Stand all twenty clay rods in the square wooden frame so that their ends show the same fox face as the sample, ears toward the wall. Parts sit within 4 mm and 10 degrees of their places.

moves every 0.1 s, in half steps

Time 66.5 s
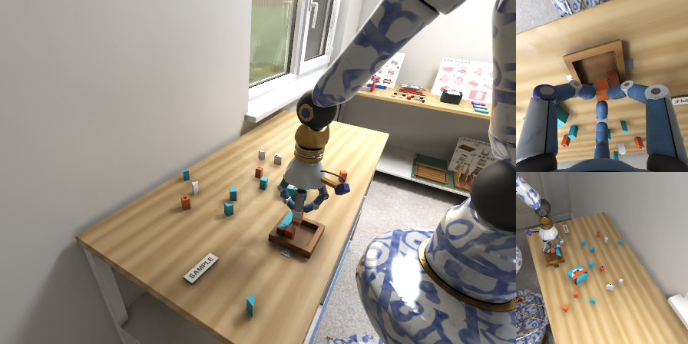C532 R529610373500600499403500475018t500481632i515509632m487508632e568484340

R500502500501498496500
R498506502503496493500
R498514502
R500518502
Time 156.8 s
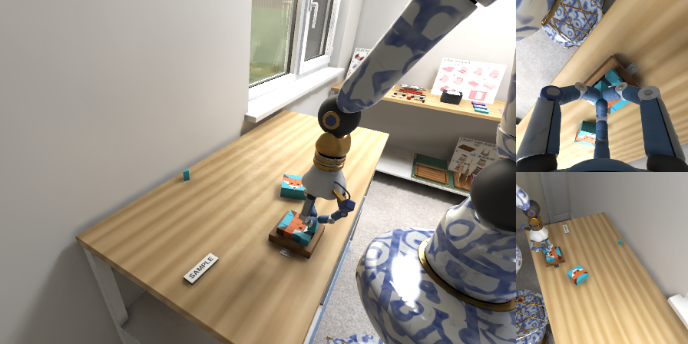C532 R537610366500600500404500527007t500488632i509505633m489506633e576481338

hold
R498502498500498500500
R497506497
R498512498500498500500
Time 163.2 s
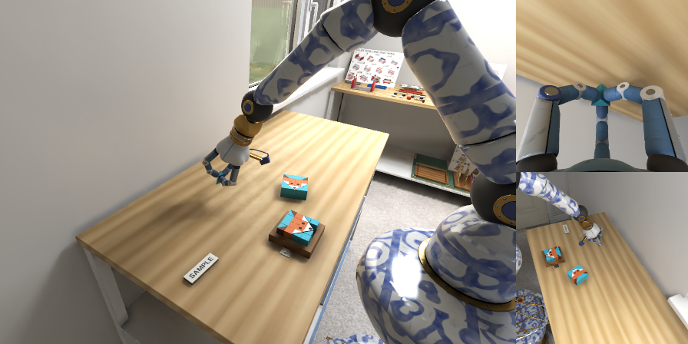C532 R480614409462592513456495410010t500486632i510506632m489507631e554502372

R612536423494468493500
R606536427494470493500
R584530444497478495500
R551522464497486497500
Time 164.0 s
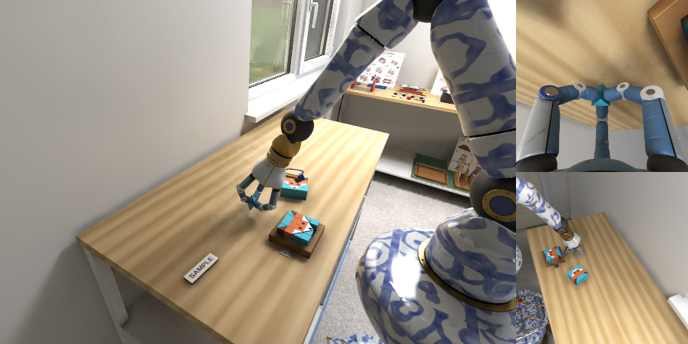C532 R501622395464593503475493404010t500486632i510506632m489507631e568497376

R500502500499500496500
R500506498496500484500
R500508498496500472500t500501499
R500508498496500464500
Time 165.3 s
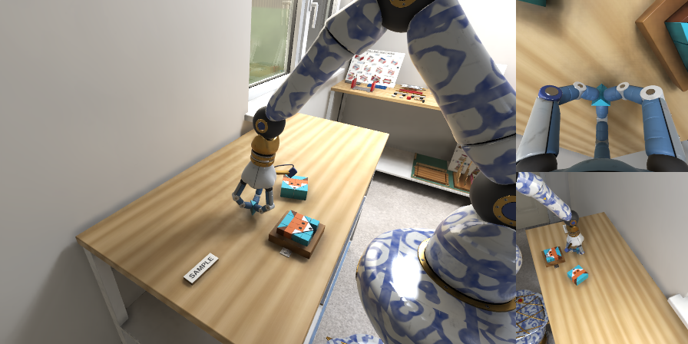C532 R502625394491600500473498404009t500487632i510506632m489507632e555501369

R500498500t500498500i502501500m498501500
R500490502t500497500i503501500m497501500
R500482502t500496500i503502500m497502500
R500476500t500496500i505503500m497502500
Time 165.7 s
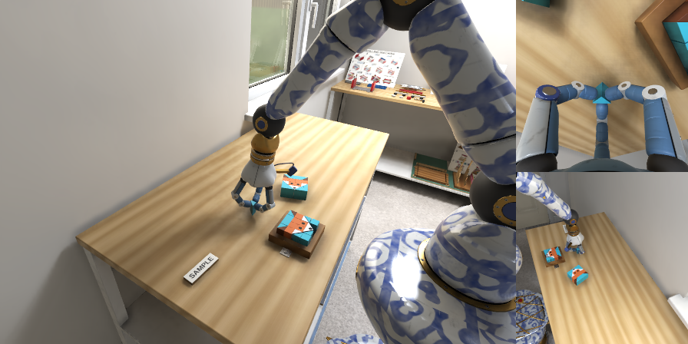C532 R502624394491600501473498404015t500483632i513507632m486508632e555500369

R500474500m497502501
R500478500499502496500i503502501
R500486500498502490500
R498498500499502486500
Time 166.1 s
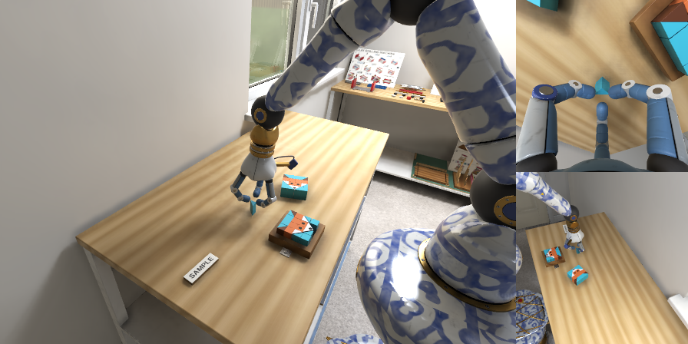C532 R502619394494600500472498404022t500481632i517509632m484510632e556498367

R498504502499502486500
Re480508492
R500502500
hold
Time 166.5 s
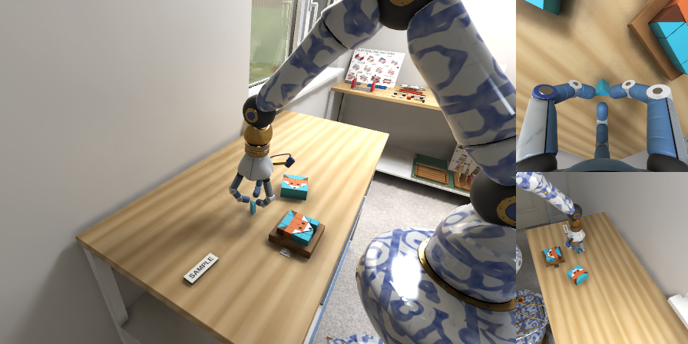C532 R502620394500600500472499404022t500481632i517510633m484510632e553500366

hold
hold
hold
R500506500500496498500t500505500i496498500m504497500
R500512498500492498500
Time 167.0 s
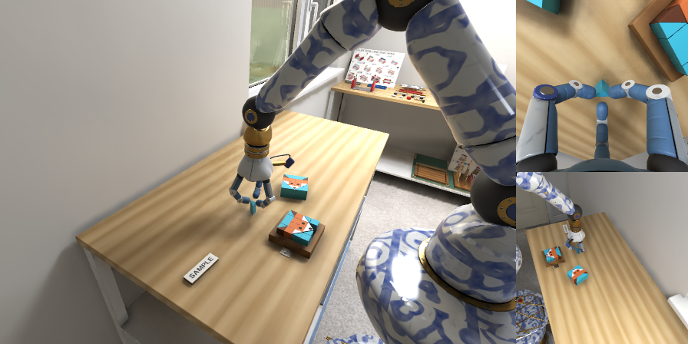C532 R502621394501600499473500404019t500483632i515509633m485509633e552500366

R500510498t500505500i496497500
Rt500504500i496497500m504498500
Rt500504500i496497500m504498500
Rt500504500i495498500m504498500
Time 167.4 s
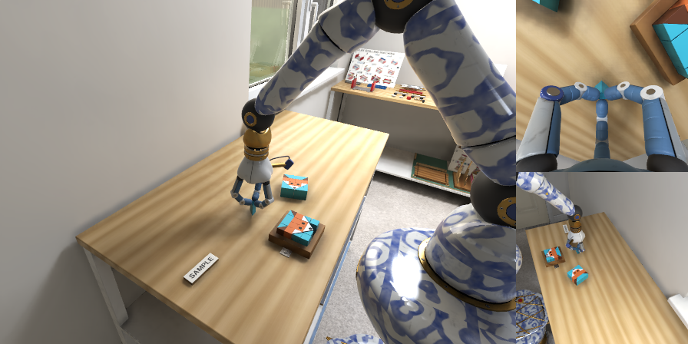C532 R502622394501600499475500403008t500488632i511506633m490506633e552501366

Rt500504500i495498500m504497500
Rt500499500i499500499m501499499
Rt500500499i498499498m502499498
hold
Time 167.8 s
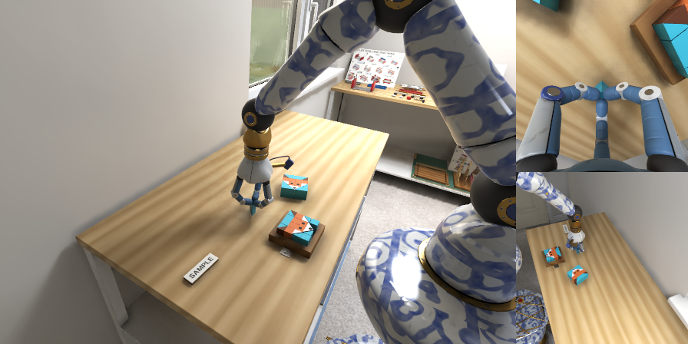C532 R502622394501600499475500403007t500488632i510505633m490506633e552501366

hold
R500498500
R500492500
R502482500
R515468493
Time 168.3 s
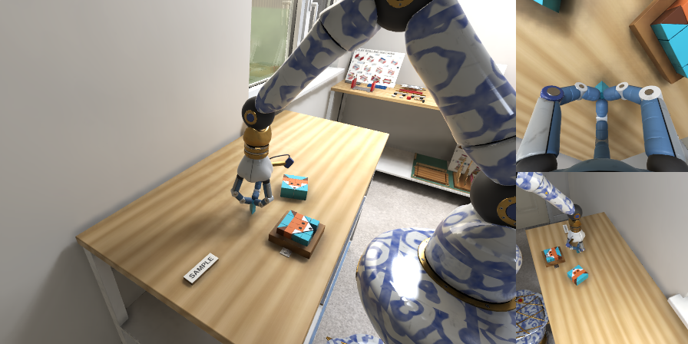C532 R502620394501600499475500403007t500488632i510505633m490506633e553500366

R531458481
R559448462
R585446448
R599458441500502498500m501500499
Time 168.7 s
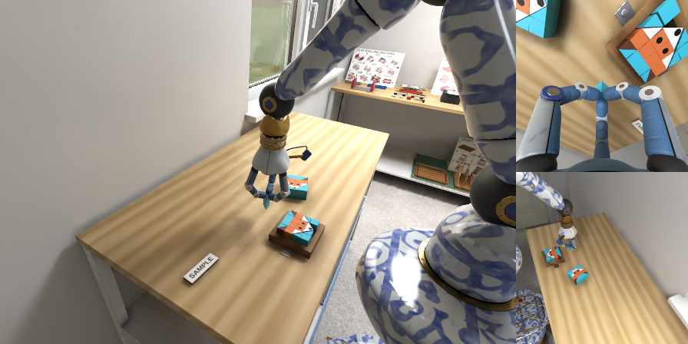C532 R514610387500600500475500403007t500488632i510505633m490506633e564490359

R599476439500502498500
R599494439
R597504441i499499499
R574512455
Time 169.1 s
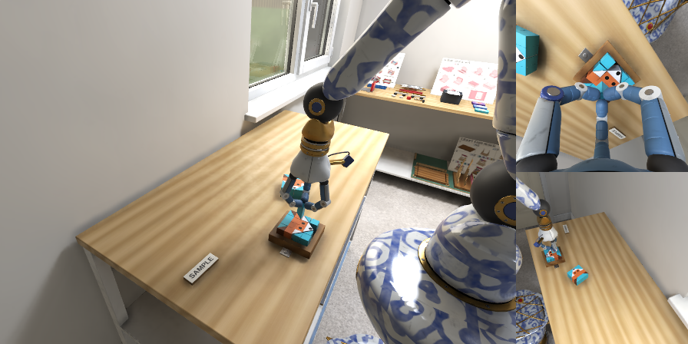C532 R534608375500600500474500403007t500488632i510505633m490506632e578481348

R547516471
R522512487
hold
hold
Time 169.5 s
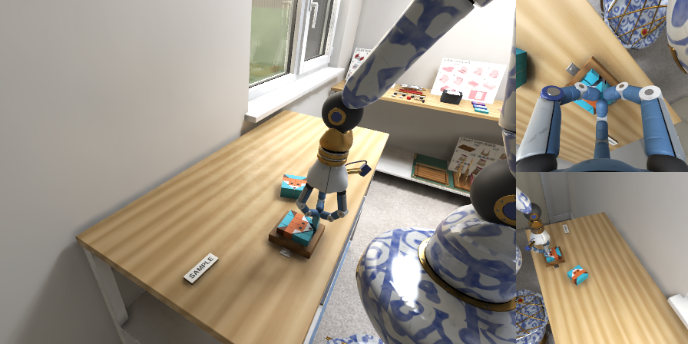C532 R541610371500600500474500403007t500488632i510505633m490506632e580480346

hold
R500504500501502494500
R500510498502502491500
R498514498501502494500
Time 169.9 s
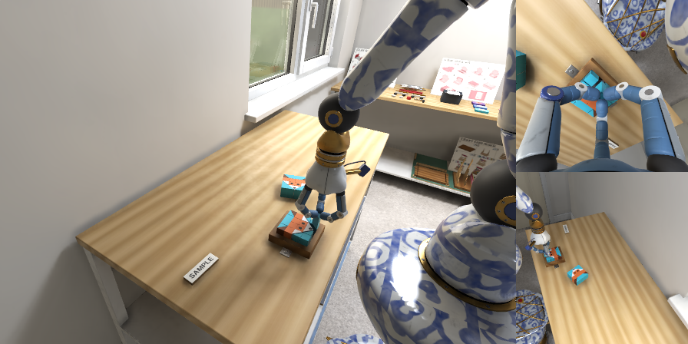C532 R541611371504600500473501404007t500488632i510505633m490506632e578481347

R500518500m501499500
R495520507
R492522510
R494522508
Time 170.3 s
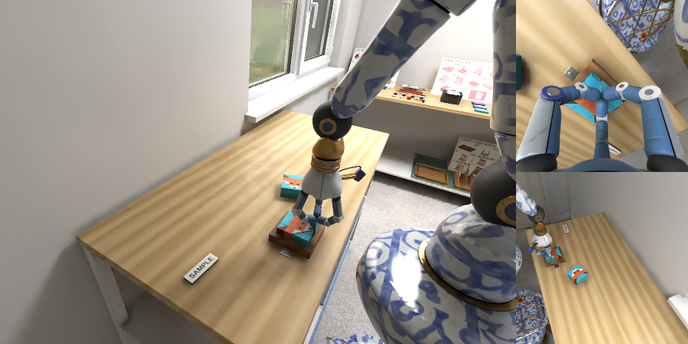C532 R540615372505600500473501404007t500488632i510505633m490506633e574483350

R498522502
R500520500
R502516498502500500500
hold
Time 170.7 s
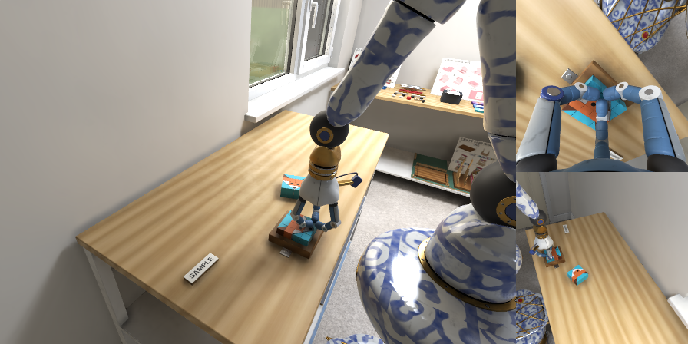C532 R539619372505600500473502404007t500488632i510505633m490506633e570485352

R502502500
hold
hold
hold
Ri499500500
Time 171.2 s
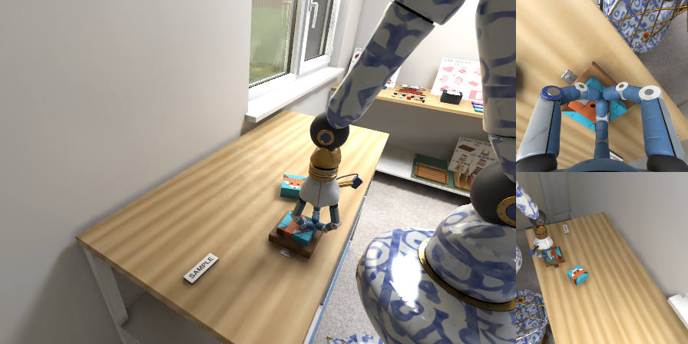C532 R540619372505600501473502404007t500488632i510505633m490506633e570485352

Rt500499500i501500500m499500500
R500500500500498502500t500498500i501501500m499501500
R500496500t500497500i502501500m498501500
R500490500t500494500i506504500m494504500
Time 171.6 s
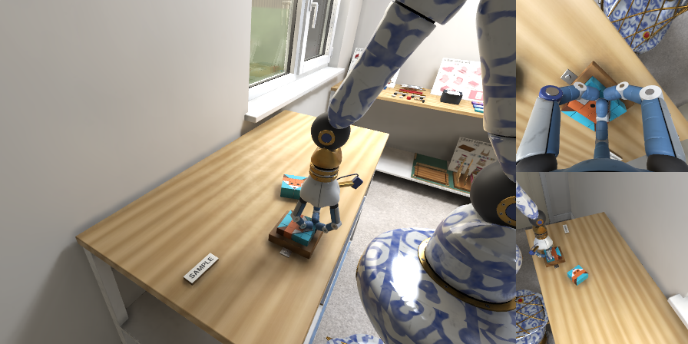C532 R540619372505600501473502404009t500487632i511505633m489506633e571485352

R500482500t500489501i510506500m490506500
R500474500498500500500t500485500i514509500m486508500
R498454502t500484503i516510504m485509504
R495436503498500502500t500486506i514509507m486508507
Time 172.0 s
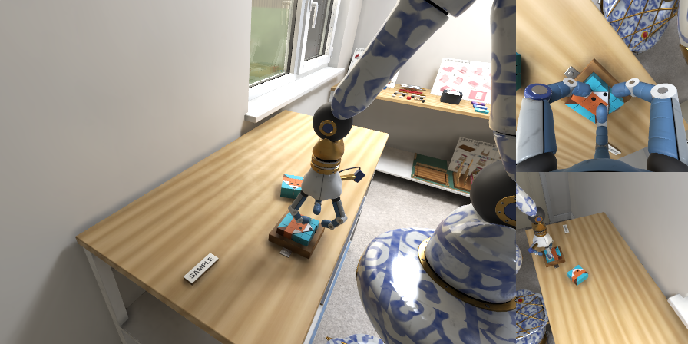C532 R539613372504600500473502404039t500472633i524513633m476514634e576482349

R491428504499502504500t500492505
R487426505499500504500t500496503
R483428506
R481430506498500502500
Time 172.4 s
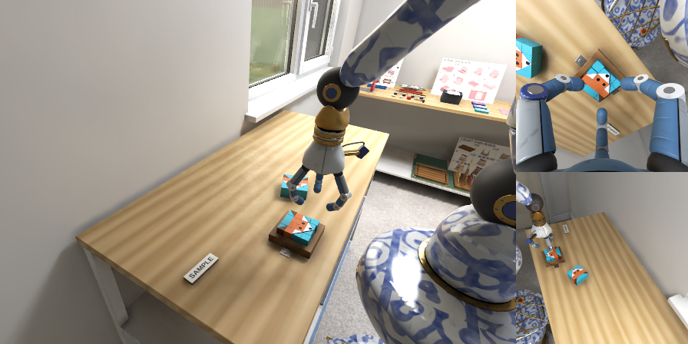C532 R537598373501600500473500404059t500463639i533519640m467519640e586479341

R483446506
R489466505
R495486503t500499501
R498496500
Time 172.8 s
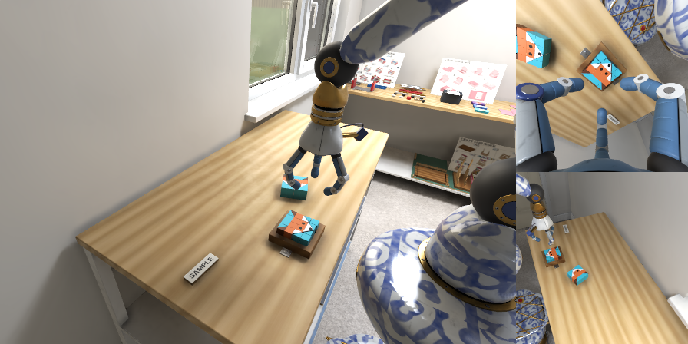C532 R534590374500600500473500404059t500463639i533519640m467519640e588478339

hold
hold
hold
hold
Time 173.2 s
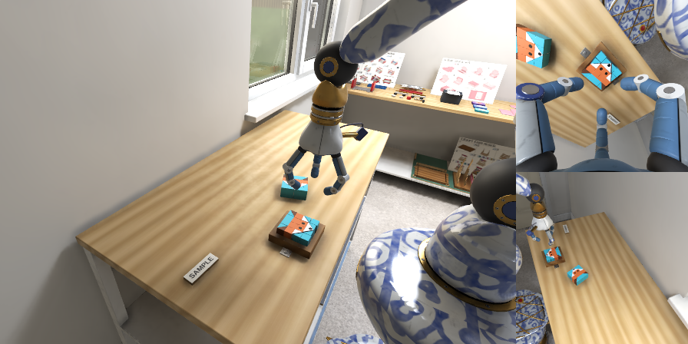C532 R534590374500600499473500404059t500462640i533519640m467519640e588478339

hold
hold
hold
hold
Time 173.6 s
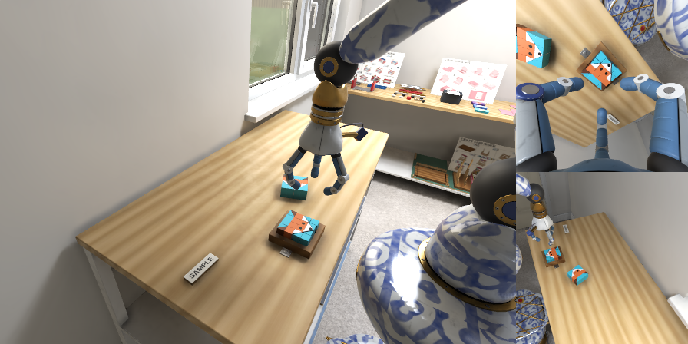C532 R534590374500600499473500404059t500462640i533519640m467519640e588478339

done
